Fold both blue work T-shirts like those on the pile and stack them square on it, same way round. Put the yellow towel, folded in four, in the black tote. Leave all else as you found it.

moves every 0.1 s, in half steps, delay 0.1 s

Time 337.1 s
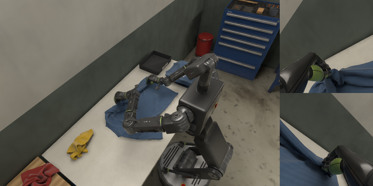C547 R503810577457585532433447551000t515538626i522551626m504551626r487547622l473549610e608750569 L442797516469594513587534464000t515460625i522447626m504449626r487453622l473452609e474753423

R505502496 L493520518500506500500
R506502495 L493518518503506500500
R506502495 L493518518503504500500
R505502496 L496516518501504502500
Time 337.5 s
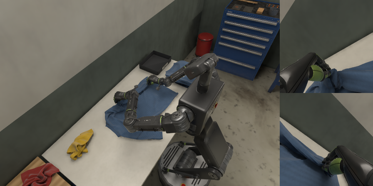C547 R504811577457585532433447551000t515538626i522551626m504551626r487547622l473549610e608750569 L440801520469594514586534461000t515460625i522447626m504449626r487453622l473452609e476754426

R502502496 L497514520501506502500
R504502495 L496512518501504502500
R504502495 L496512518501504502500
R505502496 L496512518502506503500
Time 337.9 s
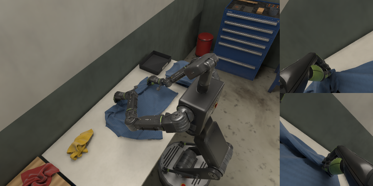C547 R505812577457585532433447551000t515538626i522551626m504551626r487547622l473549610e609751568 L439805525469594516584535459000t515460625i522447626m504449626r487453622l473452609e478756430

L497514520
R503502498 L497514520501504502500
R505502496 L497512517501504502500
L499506508
